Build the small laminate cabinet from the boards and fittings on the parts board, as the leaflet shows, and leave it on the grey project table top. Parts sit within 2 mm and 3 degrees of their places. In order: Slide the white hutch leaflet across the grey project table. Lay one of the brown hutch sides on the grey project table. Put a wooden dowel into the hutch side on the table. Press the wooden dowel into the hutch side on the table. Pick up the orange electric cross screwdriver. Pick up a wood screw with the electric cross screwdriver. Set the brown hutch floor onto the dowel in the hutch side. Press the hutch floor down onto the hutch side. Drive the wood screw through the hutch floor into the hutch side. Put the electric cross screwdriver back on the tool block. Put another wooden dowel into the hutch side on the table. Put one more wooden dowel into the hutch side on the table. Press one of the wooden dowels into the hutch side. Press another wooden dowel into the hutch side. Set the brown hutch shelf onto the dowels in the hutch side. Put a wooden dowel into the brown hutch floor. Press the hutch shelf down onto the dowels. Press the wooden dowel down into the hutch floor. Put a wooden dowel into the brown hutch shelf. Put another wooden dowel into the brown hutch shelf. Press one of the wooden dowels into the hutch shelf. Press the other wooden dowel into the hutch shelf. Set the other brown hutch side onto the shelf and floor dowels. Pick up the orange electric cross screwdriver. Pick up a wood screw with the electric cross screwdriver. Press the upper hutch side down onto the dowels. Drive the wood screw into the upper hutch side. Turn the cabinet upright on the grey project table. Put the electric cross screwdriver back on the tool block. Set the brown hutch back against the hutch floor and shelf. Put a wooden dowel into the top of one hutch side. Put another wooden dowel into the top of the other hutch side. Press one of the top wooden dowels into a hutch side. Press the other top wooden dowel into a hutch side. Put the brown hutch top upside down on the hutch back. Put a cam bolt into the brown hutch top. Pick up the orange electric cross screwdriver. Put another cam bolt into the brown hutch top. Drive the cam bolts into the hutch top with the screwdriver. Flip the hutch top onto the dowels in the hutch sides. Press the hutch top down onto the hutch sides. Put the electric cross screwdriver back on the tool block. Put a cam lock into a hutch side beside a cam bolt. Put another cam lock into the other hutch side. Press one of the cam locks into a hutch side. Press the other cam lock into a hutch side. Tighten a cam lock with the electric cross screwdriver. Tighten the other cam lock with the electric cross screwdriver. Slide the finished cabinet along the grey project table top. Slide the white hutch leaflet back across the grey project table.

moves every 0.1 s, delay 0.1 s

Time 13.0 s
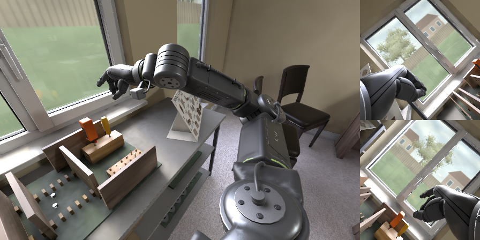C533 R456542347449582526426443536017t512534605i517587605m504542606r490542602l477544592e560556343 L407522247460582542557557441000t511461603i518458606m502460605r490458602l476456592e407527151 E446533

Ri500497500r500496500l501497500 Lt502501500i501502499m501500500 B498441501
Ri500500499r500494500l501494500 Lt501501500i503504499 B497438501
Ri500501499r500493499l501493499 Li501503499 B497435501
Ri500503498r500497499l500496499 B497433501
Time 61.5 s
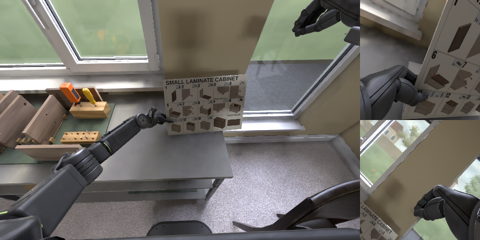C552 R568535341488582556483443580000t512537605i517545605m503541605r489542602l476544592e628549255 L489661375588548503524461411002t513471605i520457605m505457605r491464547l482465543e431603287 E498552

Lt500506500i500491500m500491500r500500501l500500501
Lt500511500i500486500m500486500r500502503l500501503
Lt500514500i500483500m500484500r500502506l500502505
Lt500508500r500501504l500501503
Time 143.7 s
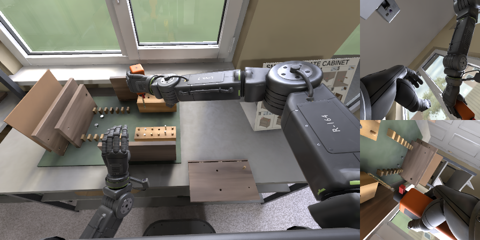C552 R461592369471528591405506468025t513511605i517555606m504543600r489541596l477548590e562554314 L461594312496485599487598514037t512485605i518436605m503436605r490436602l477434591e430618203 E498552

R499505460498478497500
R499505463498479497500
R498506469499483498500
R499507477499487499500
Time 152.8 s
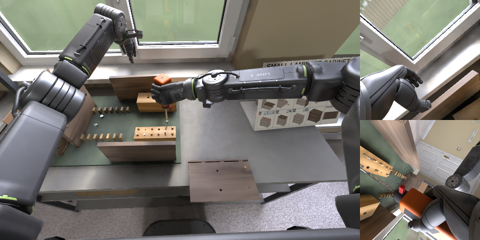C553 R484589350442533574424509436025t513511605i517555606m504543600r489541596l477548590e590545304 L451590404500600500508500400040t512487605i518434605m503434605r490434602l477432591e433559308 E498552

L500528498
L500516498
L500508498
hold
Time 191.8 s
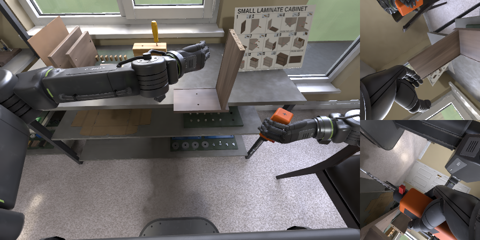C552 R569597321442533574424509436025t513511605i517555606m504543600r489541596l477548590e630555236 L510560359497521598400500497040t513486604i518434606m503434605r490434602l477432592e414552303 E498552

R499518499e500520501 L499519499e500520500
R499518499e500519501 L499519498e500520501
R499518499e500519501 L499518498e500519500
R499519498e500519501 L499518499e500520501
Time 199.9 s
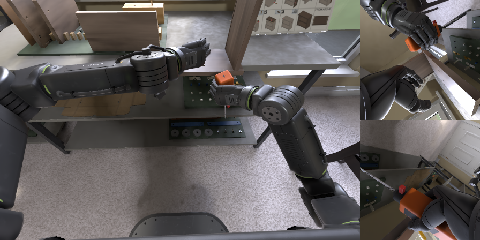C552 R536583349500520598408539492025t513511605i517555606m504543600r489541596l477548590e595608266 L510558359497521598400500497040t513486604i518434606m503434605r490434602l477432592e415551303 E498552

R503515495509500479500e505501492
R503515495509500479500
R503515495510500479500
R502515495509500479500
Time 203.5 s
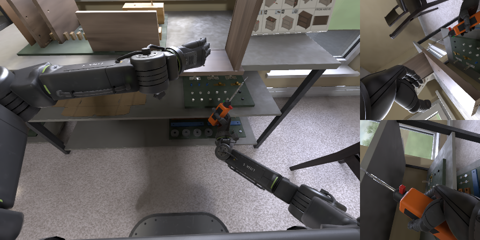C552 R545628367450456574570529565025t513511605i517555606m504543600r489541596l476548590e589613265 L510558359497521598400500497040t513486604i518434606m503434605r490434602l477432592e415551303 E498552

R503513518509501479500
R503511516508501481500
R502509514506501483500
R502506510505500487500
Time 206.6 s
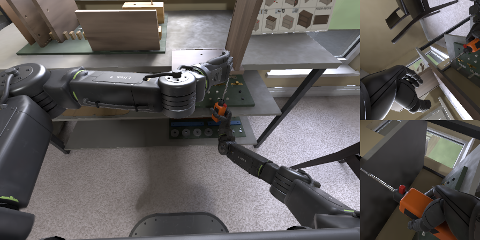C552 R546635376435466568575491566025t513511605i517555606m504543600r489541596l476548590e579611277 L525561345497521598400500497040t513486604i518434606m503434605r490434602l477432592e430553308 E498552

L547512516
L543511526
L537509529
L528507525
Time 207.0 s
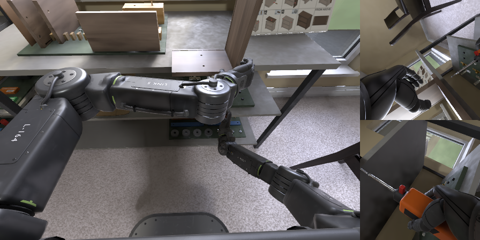C552 R546636376435466568575491566025t513511605i517555606m504543600r489541596l476548590e579611277 L541566347496521598400500496040t513487604i518434606m503434605r490434602l477432592e445556310 E498552

L520505519
L511503511
L505501506
hold
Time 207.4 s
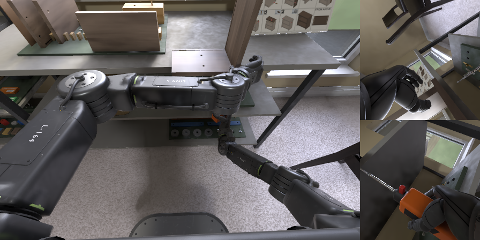C552 R546636376435466568575491566025t513511605i517555606m504543600r489541596l476548590e579611277 L549568355497521598400500497040t513487604i518434606m503434605r490434602l477432592e453557310 E498552

hold
hold
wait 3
L500499500
hold
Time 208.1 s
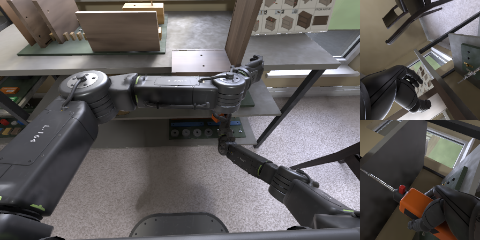C552 R546636376435466568574491566025t513511605i517555606m504543600r489541596l476548590e579611277 L550568355497521598400500497040t513487604i518434606m503434605r490434602l477432592e454558310 E498552

hold
hold
E498498
E486482
E467457
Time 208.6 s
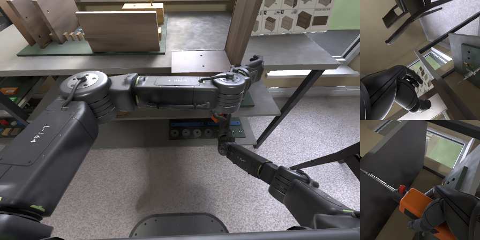C552 R546636376435466568574491566025t513511605i517555606m504543600r489541596l476548590e579611277 L550569356497521598400500497040t513487604i518434606m503434605r490434602l477432592e453558310 E498552

E451434
E448430
E461448
hold
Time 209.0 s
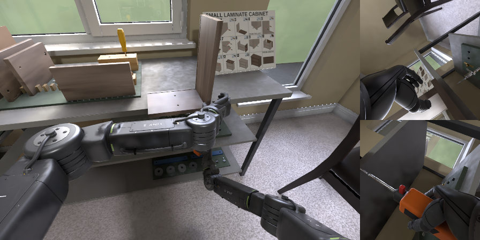C538 R519641379424466555561491579025t513511605i517555606m504543600r489541596l476548590e569616288 L526574359479521595402500479040t513487604i518434606m503434605r490434602l477432592e440563297 E487538

hold
hold
hold
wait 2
R499495500 L496501510
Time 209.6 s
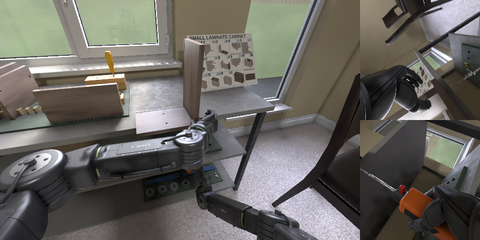C534 R511642379421466551557491582025t513511605i517555606m504543600r489541596l476548590e566618290 L519575360474521594404500474040t513487604i518434606m503434605r490434602l477432592e436564293 E484534

R499491500 L492503522
R499488500 L489505531501500500500
R499487500 L489505534e501498500
R499487500 L489505534e505500501
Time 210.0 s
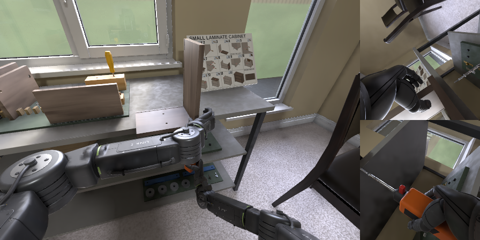C534 R511641379421466551557491582025t513511605i517555606m504543600r489541596l476548590e567617290 L518576366474521594404500474040t513487604i518434606m503434605r490434602l477432592e437565293 E484534

R499487500 L489504532e505498501
R499487499501500500500 L492503522e504502500
R499488499 L495501511e504501501
R499491499
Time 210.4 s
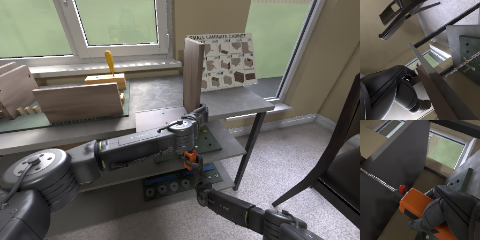C534 R510637379421466551557491582025t513511605i517555606m504543600r489541596l476548590e570617290 L514578377474520594404500474040t513487604i518434606m503434605r490434602l477432592e438564293 E484534

hold
hold
hold
Lt500497500i500504500m500503500r500503500l500503500
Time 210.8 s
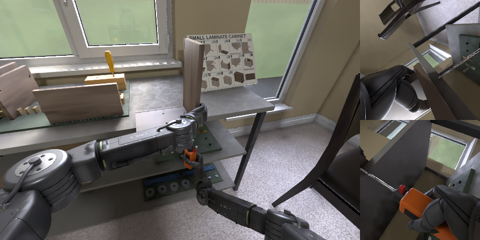C534 R510635379421465551557490582025t513511605i517555606m504543600r489541596l476548590e571616290 L514578378474520594404500474040t513487604i518434606m503434605r490434602l477432592e438564293 E484534

Lt500495500i500506499m500505500r500505500l500505500
Lt500495500i500507499m500505500r500505500l500505500
Lt500496500i500506500m500505500r500506500l500505500
Lt500496500m500505500r500506500l500505500
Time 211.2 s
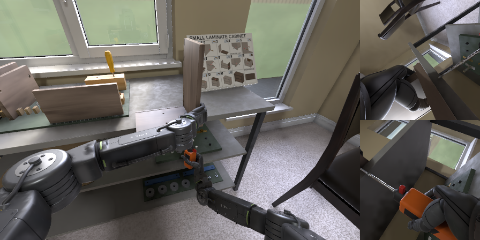C534 R510635379421465551557490582025t513511605i517555606m504543600r489541596l476548590e571616290 L514578378474520594404500474030t513482604i517440605m503439605r490438602l477437592e438564293 E484534

Lt500496500i500504500m500505500r500506500l500505500
Lt500496500i500506500m500505500r500506500l500505500
Lt500496500m500505500r500506500l500505500
Lt500496500i500505500m500505500r500506500l500505500
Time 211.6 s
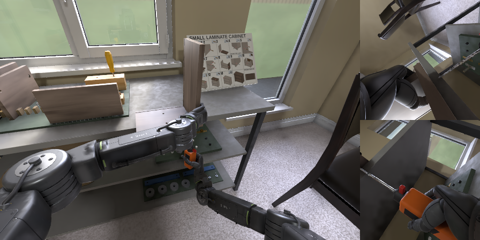C534 R510635379421465551557490582025t513511605i517555606m504543600r489541596l476548590e571616290 L514578378474520594404500474020t513478604i517446605m504445605r490446603l477443592e438564293 E484534

Lt500496500i500506500m500505500r500506500l500505500
Lt499500500i500506500m500505500r500501499l500505500
Lt500498499i500502499m500501499r500502499l500506500
Lt502477491i499511495m500505497r500504498
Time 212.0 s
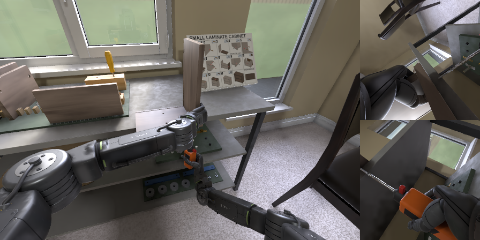C534 R510635379421465551557490582025t513511605i517555606m504543600r489541596l476548590e571616290 L514578378474520594403500474013t513476605i518451606m503450606r490450603l476450592e438564293 E484534

Lt506459477i499521489m500510495r500505498l501503499
Lt509451464i499528484m501514493r501507497l502504499
hold
L500499499i499528483m500514492l501504499
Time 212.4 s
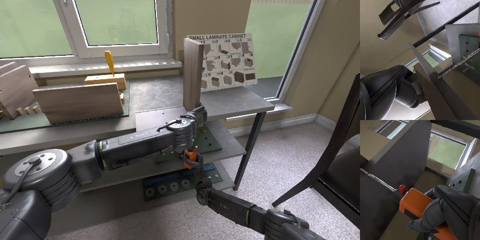C534 R510635379421465551557490582025t513511605i517555606m504543600r489541596l476548590e571616290 L514578378474520594403499474009t513474604i517452605m505451605r490451602l477452592e438564293 E484534

hold
Ll501505499
Lt508452464
hold
L499500499
L499502499
L500504499
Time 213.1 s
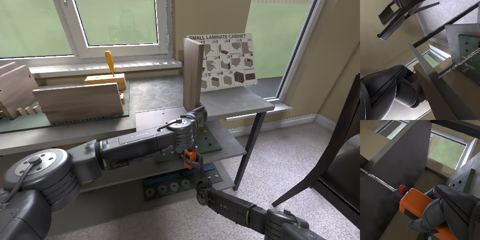C534 R510635379421465551557490582025t513511605i517555606m504543600r489541596l476548590e571616290 L514578378474520594403499474009t513474604i518452605m500452604r490452602l476452592e438564294 E484534

hold
hold
Lm504514493l502506498
hold
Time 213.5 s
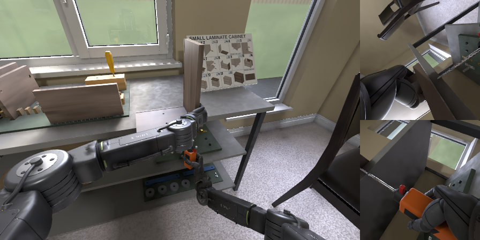C534 R510635379421465551557490582025t513511605i517555606m504543600r489541596l476548590e571616291 L514578378474520595403499474009t512474604i517452605m500452604r490452602l475452592e439565294 E484534

hold
hold
Li499527484m501513494r500506498
hold
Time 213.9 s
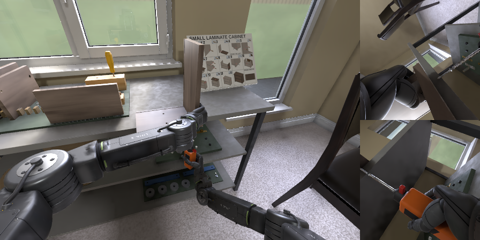C534 R510635379421465551557490582025t513511605i517555606m504543600r489541596l476548590e571616291 L514578378474520595404499474009t512474604i517452605m504452604r490452602l475453592e439565294 E484534

hold
hold
R500496500 L499504499m498512494l504505498
R500494499499500500500 L499506499
R500493499 L499508499
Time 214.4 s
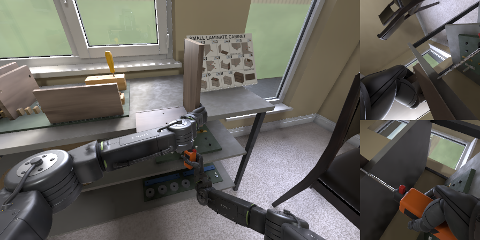C534 R510635379421465551557490582025t513511605i517555606m504543600r489541596l476548590e571616291 L514578378474520595403499474009t512474604i517452605m506452605r489452602l475453592e439565294 E484534

R500493499 L499509499
R501493500499500501500 L499510500
R501494500 L499511500i499528483m500514492r502508497l502504499
R500494500
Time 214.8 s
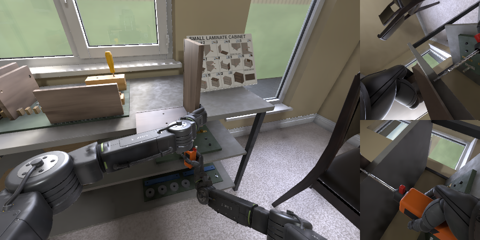C534 R510633379421466551557491582025t513511605i517555606m504543600r489541596l476548590e572616290 L514579378474520595403500474009t509474604i517452605m504452605r489452602l475452592e439566294 E484534

R499495500
R499495500
R500496500
R500495500
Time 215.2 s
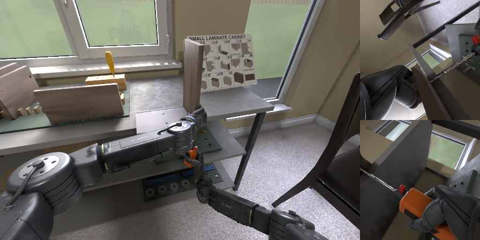C534 R511631380422465551557492582025t513511605i517555606m504543600r489541596l476548590e573616290 L514580378474519595403500474009t508474604i517453605m508452605r490452602l475452592e439566294 E484534

R500495500 L499509500
hold
hold
hold
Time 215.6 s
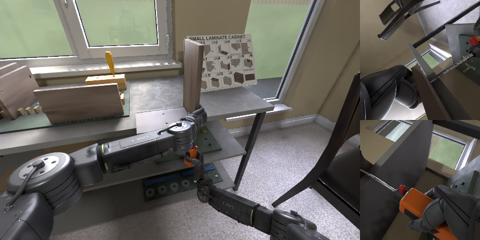C534 R511630380422465551557492582025t513511605i517555606m504543600r489541596l476548590e574616290 L514580378474519595403500474009t508474604i517453605m508452605r490452602l475452593e439566294 E484534

hold
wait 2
R499500501
hold
hold
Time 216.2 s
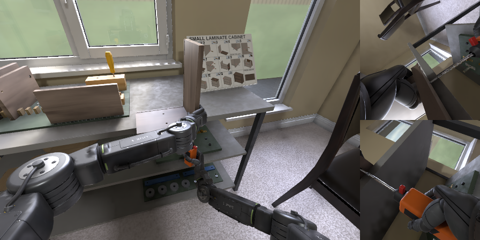C534 R511630380422465551557492582025t513511605i517555606m504543600r489541596l476548590e574616290 L514580378474519595403500474009t508474604i517453605m508452605r490452602l475452593e439566294 E484534

hold
R500497501
R500495501
R500493501
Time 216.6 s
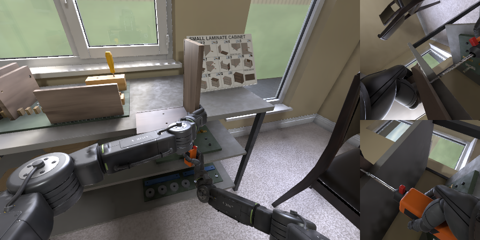C534 R510629380422465551557492582025t513511605i517555606m504543600r489541596l476548590e574616291 L514580378474519595403500474009t508474604i517453605m508452605r490452602l475452593e439566294 E484534

R500492500
R500492500
R500493500 L499510500
R499495500 L499511500
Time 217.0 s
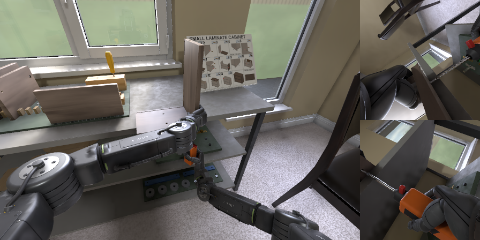C534 R511627380422465551557492582025t513511605i517555606m504543600r489541596l476548590e575615290 L514580378474519595403500474009t508474604i517453605m508452605r490452602l475452593e439566294 E484534

R499495500
L499512500
R500494501
hold
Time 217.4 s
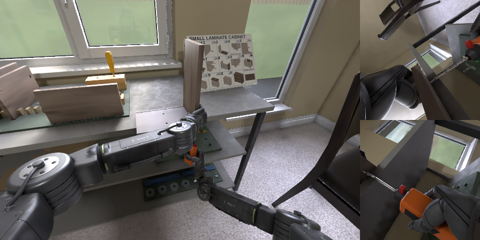C534 R511626379422465551557492582025t512511605i517555606m504543600r489541596l476548590e576615290 L514580378474519595403501474009t507474604i517453605m508452605r490452602l475452593e439567294 E484534

R499494501 L499512500
R499494501
R499494501
R499494501
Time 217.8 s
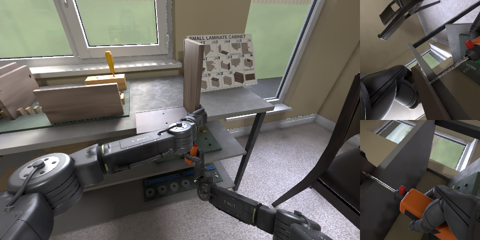C534 R511626379422465551557492582025t511511605i517555606m504543600r489541596l475549590e576615290 L514580378475519595403501474009t507474604i517453605m508452605r490452602l475452593e439567294 E484534

R499494501
R499494501
R499494500
R499494500
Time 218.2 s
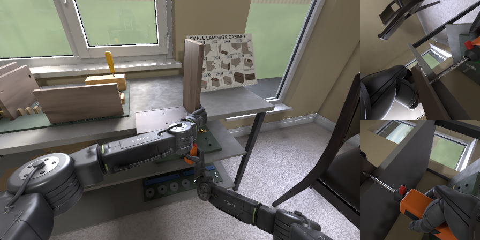C534 R511626379422464551557492581025t510511605i517555606m504543600r489541596l475549590e576615290 L514580378475519595403501474009t507474603i517453605m508452605r490452602l475452593e439567294 E484534

R499494500
R499494501
R499494501
R499494501
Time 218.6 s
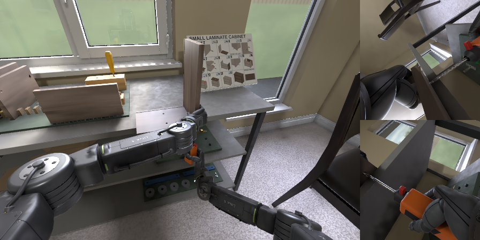C534 R511625379422464552558492581025t510511605i517555606m504543600r489541596l475549590e576615290 L514580378474519595403501474009t507474603i517453605m508452605r490452602l475452593e439567294 E484534

R499494500
R499494500
hold
hold
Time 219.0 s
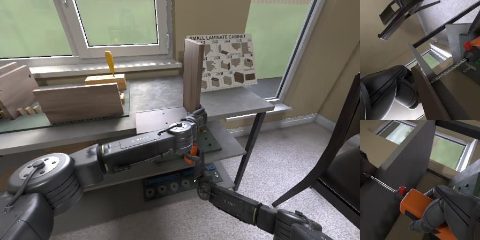C534 R511625379422464552558492581025t510511605i516555606m504543600r489541596l475549590e577615290 L514580378474519595403501474009t507474603i517453605m508452605r490452602l475452593e439567294 E484534

hold
hold
hold
hold
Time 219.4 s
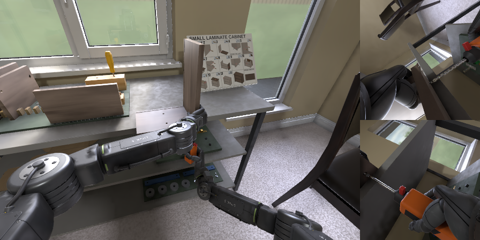C534 R511624379422464552558492581025t510511605i517555606m504543600r489541596l475549590e577615290 L514580378474519595403501474009t507474603i517453605m508452605r490452602l475452593e439567294 E484534

hold
hold
hold
hold
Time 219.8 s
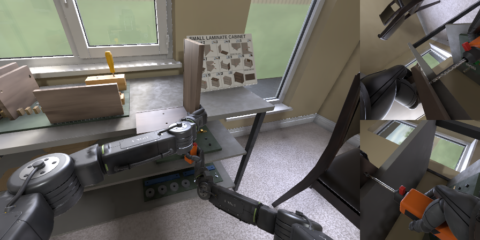C534 R511624379422464552558492581026t510511605i517555606m504543600r489541596l475549590e577615290 L514580378474519595403501474009t507474603i517453605m508452605r490452602l475452593e439567294 E484534

hold
hold
hold
R499496501
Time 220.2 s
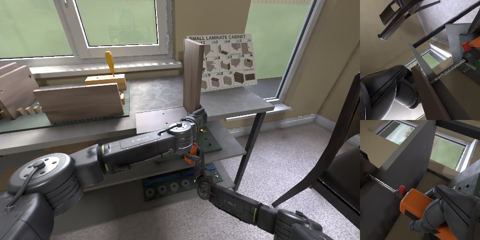C534 R511624380422464552558492581026t511511605i517555606m504543600r489541596l475549590e577615290 L514580378474519595403501474009t507474604i517453605m508452605r490452602l475452593e439567294 E484534

hold
R499495501
hold
R499494500
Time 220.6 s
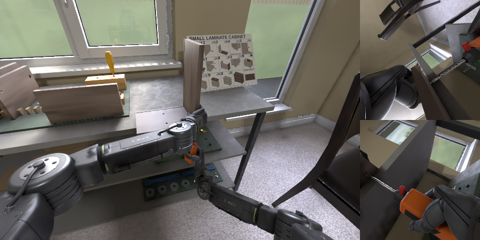C534 R511624380422464552558492581026t511511605i517555606m504543600r489541596l475549590e577615290 L514580378474519595403501474009t507474603i517453605m508452605r490452602l475452593e439567294 E484534

hold
L499513500
R500494501
hold
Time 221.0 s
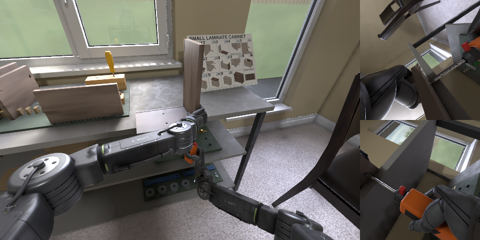C534 R511624379422464552558492581026t510511605i517555606m504543600r489541596l475549590e577615290 L514580378474519595403501474009t507474603i517453605m508452605r490452602l475452593e439567294 E484534

R499494501
R499493501
hold
hold
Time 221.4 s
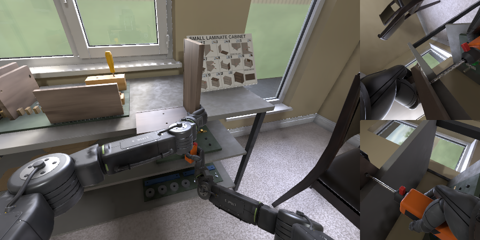C534 R511624380422464552558492581026t510511605i517555606m504543600r489541596l475549590e577615290 L515580378474519595403501474009t507474603i517453605m507452604r490452602l475452593e439567294 E484534

R499493500
hold
R499493500 L498513500
R499493501
